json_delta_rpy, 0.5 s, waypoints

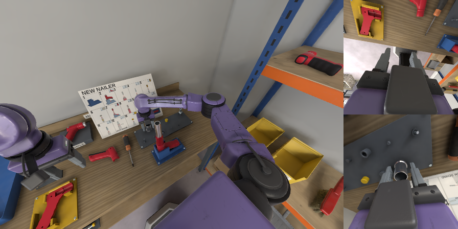R 571 -176 41, 0 0 -100, 22 98 0, 49. L 399 142 252, 2 1 -100, -6 -100 -1, 56. Base. Head -34 46. Camera 117 -45 621, 57 -39 -72, -57 -82 0

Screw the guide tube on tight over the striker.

{"right": {"position": {"x": -0.6, "y": -0.2, "z": 18.5}, "rotation": {"roll": 0.0, "pitch": 0.0, "yaw": 2.5}, "grip": 0.00}, "left": {"position": {"x": -0.1, "y": 0.0, "z": 0.0}}, "head": {"pan": 0.1, "tilt": -0.1}}
